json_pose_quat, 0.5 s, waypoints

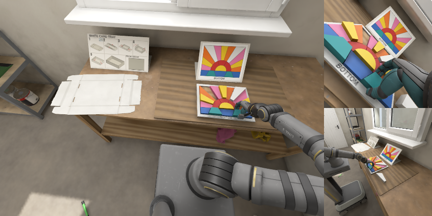R 399 -213 49, -1 0 -100, 100 0 -1, 44, tips 13 11 104, 18 68 105, 3 68 105. Base. Camera 6 165 691, 51 5 -86, 10 -100 0
{"arm": {"position": [0.399, -0.213, 0.049], "rotation": [0.001, -0.706, -0.708, 0.003], "gripper": 0.044, "thumb": [0.013, 0.011, 0.104], "index": [0.018, 0.068, 0.105], "middle": [0.003, 0.068, 0.105]}, "base": [0.000, 0.000, 0.000]}

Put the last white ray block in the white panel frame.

{"arm": {"position": [0.409, -0.282, 0.156], "rotation": [0.000, -0.879, -0.477, -0.002], "gripper": 0.045, "index": [0.018, 0.067, 0.105]}}
